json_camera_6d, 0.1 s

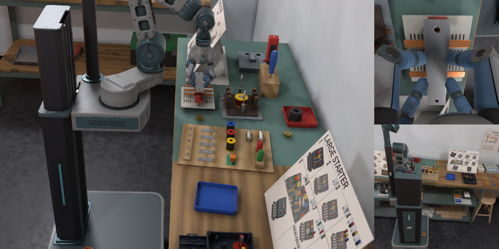R 50 -179 1907, -7 83 56, -71 -43 56, 47, tips 0 -33 156, 33 0 157, 0 33 157, -33 0 156. Base. Camera 1017, 6 -83 -55
{"arm": {"position": [0.050, -0.179, 1.907], "rotation": [-0.700, 0.359, -0.618, -0.711, -0.431, 0.555], "gripper": 0.047, "thumb": [0.000, -0.033, 0.156], "index": [0.033, 0.000, 0.157], "middle": [0.000, 0.033, 0.157], "ring": [-0.033, 0.000, 0.156]}, "base": [0.000, 0.000, 0.000]}

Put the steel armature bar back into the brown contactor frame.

{"arm": {"position": [0.081, -0.204, 1.888], "rotation": [-0.699, 0.358, -0.619, -0.712, -0.431, 0.555], "gripper": 0.032, "thumb": [0.000, -0.014, 0.149], "index": [0.005, 0.000, 0.143], "middle": [0.000, 0.004, 0.143], "ring": [-0.006, 0.000, 0.144]}, "base": [0.000, 0.000, 0.000]}
